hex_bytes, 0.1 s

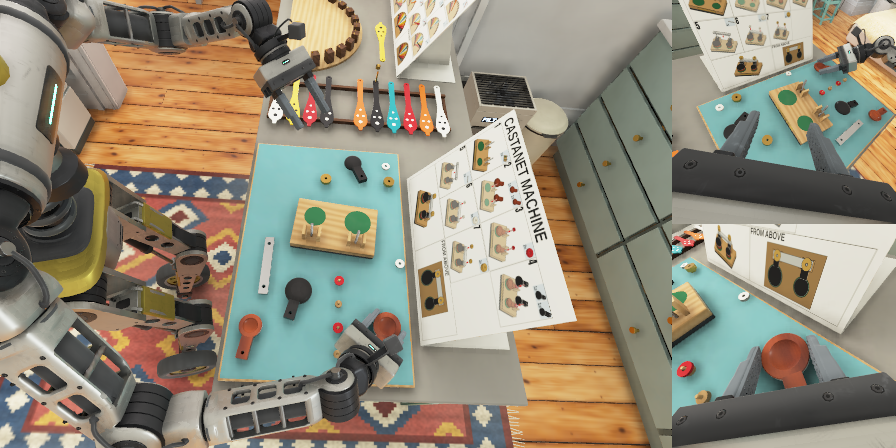R 165 715 152, 53 57 62, 76 0 -65, 56. L -7 532 536, 57 57 -59, -72 0 -69, 61. Base. Camera 745, 7 88 47, 100 -8 0

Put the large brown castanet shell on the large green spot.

8857FA7AA8008008008FC80080080080080080072D800800800
